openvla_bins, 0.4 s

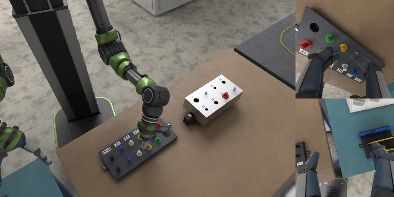R -395 230 702, 20 91 36, -89 32 -33, 126, tips 0 -75 146, 12 74 147, -12 74 147. L 3 182 911, 1 62 78, -38 73 -57, 19, tips 0 19 145, 12 -17 147, -12 -18 147. Base. Camera 896, 0 -62 -79

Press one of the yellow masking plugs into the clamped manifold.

128 128 128 128 128 128 255 128 128 128 128 128 128 128 128 128 128 138 141 128 128 129 26 128 127 128 128 129 128 128 129 128 128 128 128
